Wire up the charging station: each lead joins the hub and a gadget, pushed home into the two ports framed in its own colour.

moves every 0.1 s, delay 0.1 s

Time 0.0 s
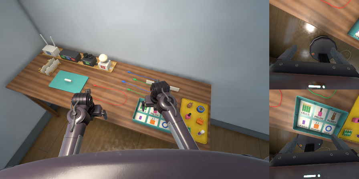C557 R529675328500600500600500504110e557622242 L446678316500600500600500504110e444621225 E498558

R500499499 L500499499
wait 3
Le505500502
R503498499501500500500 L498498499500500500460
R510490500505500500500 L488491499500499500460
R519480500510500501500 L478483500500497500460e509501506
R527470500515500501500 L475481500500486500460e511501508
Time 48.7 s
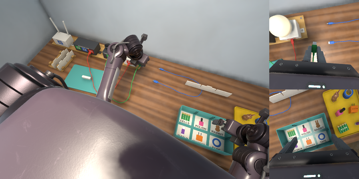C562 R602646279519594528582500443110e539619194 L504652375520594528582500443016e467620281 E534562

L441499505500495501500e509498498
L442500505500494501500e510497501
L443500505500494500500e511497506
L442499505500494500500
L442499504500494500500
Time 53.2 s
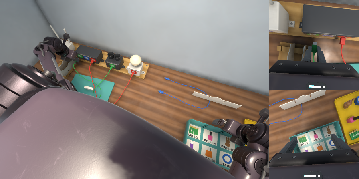C562 R602646279519594528582500443110e539619194 L404672401512594532594500465016e433607305 E534562

L498503505
hold
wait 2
L500499499
hold
hold
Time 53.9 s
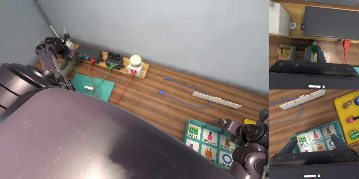C562 R602646279519594528582500443110e539619194 L404674402512594532594500465016e432606307 E534562

L502498503
L503498506
L503498506
L502498504
L502498504
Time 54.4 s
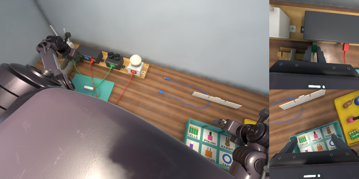C562 R602646279519594528582500443110e539619194 L405673405512594532594500465016e432605309 E534562

L502498504
L503499506
L504499508
L505499511
L505499513
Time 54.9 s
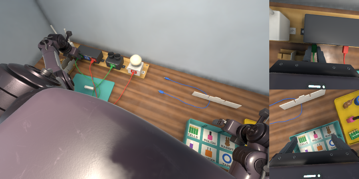C561 R602645280519594529582500443110e539619195 L405673408512595530594500465016e432603312 E534562

hold
L503499510
hold
hold
L502499505
L501499501
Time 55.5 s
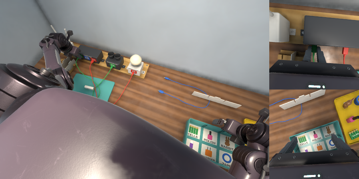C561 R602645280519594529582500443110e540619195 L406673409511595530594500465016e431602314 E534562

L501499499
L501499498
hold
L501499499501500500500
hold
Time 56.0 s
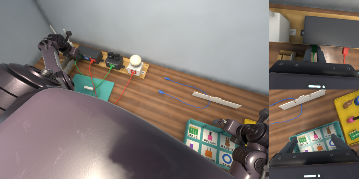C562 R602646279519594528582500443110e539619194 L405673407511594532594500466016e432603311 E534562

hold
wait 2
L500499497
hold
hold
L500499497499500500511
